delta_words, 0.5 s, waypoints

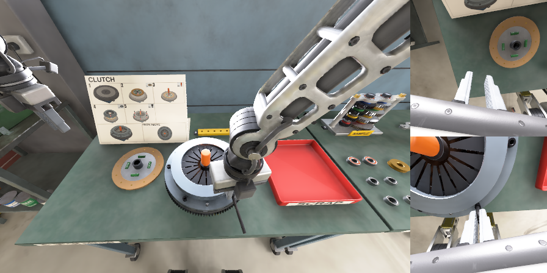R 68 348 144, 0 100 -1, 98 0 19, 5. L -419 257 298, 0 100 0, 94 0 -34, 24. Base. Head 0 45. Camera 490, 0 71 71, 100 0 0

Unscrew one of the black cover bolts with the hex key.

R right 1 down 1 near 1 ccw 4 close 5 L right 0 B500500500
